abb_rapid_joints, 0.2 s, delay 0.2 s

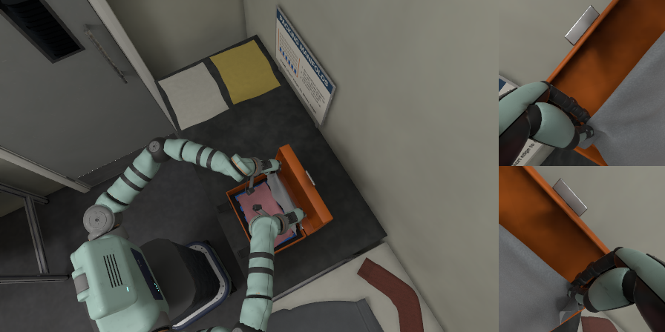R joints 125 49 -107 88 -126 72 -117, 640 -116 245, 17 -3 -99, 97 -17 17, 0, tips 17 40 102, 19 50 106, 4 39 102. L joints 101 44 -72 77 84 -74 72, 674 69 226, 17 -3 -99, -97 18 -17, 0, tips 11 -38 102, 18 -46 105, 2 -45 104. Torso joints 224. Base. Camera 468 -223 1319, 12 31 -94, 84 -54 -7
T_ROB_R: MoveAbsJ [125.1,49.4,-106.6,88.3,-125.9,71.9,-116.8], vmax, fine, tool0;
T_ROB_R: g_MoveTo 0.0;
T_ROB_R: Set_thumb [17.4,40.4,102.5];
T_ROB_R: Set_index [18.5,50.4,106.3];
T_ROB_R: Set_middle [4.0,39.1,101.7];
T_ROB_L: MoveAbsJ [100.8,43.9,-72.3,76.9,83.7,-73.9,72.4], vmax, fine, tool0;
T_ROB_L: g_MoveTo 0.0;
T_ROB_L: Set_thumb [11.4,-37.9,102.4];
T_ROB_L: Set_index [18.1,-45.5,105.2];
T_ROB_L: Set_middle [2.2,-45.3,103.9];
Set_torso [224.2];
Set_base [0.0,0.0,0.0];

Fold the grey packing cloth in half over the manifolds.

T_ROB_R: MoveAbsJ [122.9,48.3,-107.0,87.4,-127.8,70.4,-114.3], vmax, fine, tool0;
T_ROB_R: Set_thumb [16.5,61.5,90.4];
T_ROB_R: Set_index [16.2,27.9,95.8];
T_ROB_R: Set_middle [4.4,36.6,100.1];
T_ROB_L: MoveAbsJ [99.2,42.6,-72.6,75.3,81.4,-71.8,71.6], vmax, fine, tool0;
T_ROB_L: Set_thumb [16.6,-60.8,89.5];
T_ROB_L: Set_index [16.2,-27.8,95.8];
T_ROB_L: Set_middle [3.5,-37.7,100.1];
Set_base [0.0,-0.1,0.0];
